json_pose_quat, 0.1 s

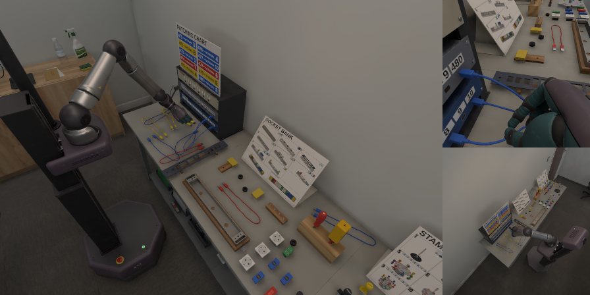R 631 79 919, 60 -1 -80, -2 -100 0, 0, tips 16 39 123, 17 52 124, 6 43 74, -10 40 65, -21 39 59. Base. Camera 108 -998 1842, 41 58 -70, 83 -56 2
{"arm": {"position": [0.631, 0.079, 0.919], "rotation": [0.002, 0.948, -0.012, 0.317], "gripper": 0.000, "thumb": [0.016, 0.039, 0.123], "index": [0.017, 0.052, 0.124], "middle": [0.006, 0.043, 0.074], "ring": [-0.010, 0.040, 0.065], "little": [-0.021, 0.039, 0.059]}, "base": [0.000, 0.000, 0.000]}

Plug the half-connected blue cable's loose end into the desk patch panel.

{"arm": {"position": [0.625, 0.088, 0.873], "rotation": [0.002, 0.948, -0.010, 0.318], "thumb": [0.016, 0.046, 0.121], "index": [0.018, 0.046, 0.122], "middle": [0.006, 0.043, 0.072], "ring": [-0.010, 0.040, 0.064]}}
